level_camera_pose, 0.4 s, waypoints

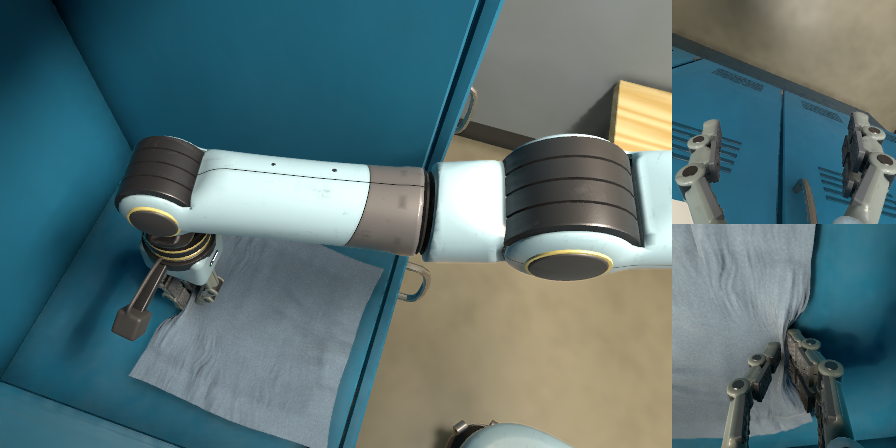R -150 612 217, -9 99 -6, -94 -7 32, 5. L 53 757 -348, 0 100 0, 4 0 -100, 104. Camera 1636, 3 89 46, 100 -3 0
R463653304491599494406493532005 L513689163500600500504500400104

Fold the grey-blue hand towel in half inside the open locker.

R455653307471595506410470531004
